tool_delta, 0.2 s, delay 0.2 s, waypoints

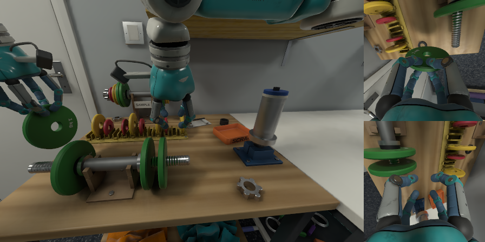R -21 110 265, -2 93 37, 65 -27 71, 38, tips 0 -26 123, 26 0 123, 0 26 123, -25 0 123. L -317 89 267, 1 97 25, 61 19 -77, 14, tips 0 14 121, 14 0 121, 0 -14 122, -14 0 121. Base. Head -14 24. Camera 254, 0 40 91, 100 0 0

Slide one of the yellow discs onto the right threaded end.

R548590554496506500500t500500501i499500500m500500500r499500500 L436538518509505479486t500482488i474500482m500528480r526500482 B500500500
